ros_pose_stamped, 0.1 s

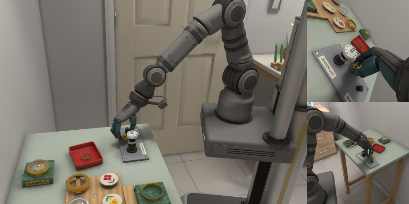R 449 246 856, 0 0 -100, 83 57 0, 16, tips 13 26 105, 18 54 105, 3 54 105. Base. Camera 314 1001 1368, 6 -89 -45, -100 -8 4
pose: {position: {x: 0.4491, y: 0.2461, z: 0.8556}, orientation: {x: 0.466, y: 0.885, z: 0.000, w: 0.001}}
gripper: {position: 0.0157}
thumb: {thumb_x: 0.0128, thumb_y: 0.0255, thumb_z: 0.1046}
index: {index_x: 0.0179, index_y: 0.0538, index_z: 0.1050}
middle: {middle_x: 0.0035, middle_y: 0.0539, middle_z: 0.1052}
base: {forward: 0.0000, left: 0.0000, turn_left: 0.000}

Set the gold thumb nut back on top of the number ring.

pose: {position: {x: 0.4488, y: 0.2469, z: 0.9101}, orientation: {x: 0.462, y: 0.887, z: -0.001, w: 0.002}}
gripper: {position: 0.0008}
thumb: {thumb_x: 0.0138, thumb_y: 0.0305, thumb_z: 0.1026}
index: {index_x: 0.0179, index_y: 0.0498, index_z: 0.1040}
middle: {middle_x: 0.0035, middle_y: 0.0528, middle_z: 0.1050}
base: {forward: -0.0001, left: 0.0000, turn_left: 0.000}
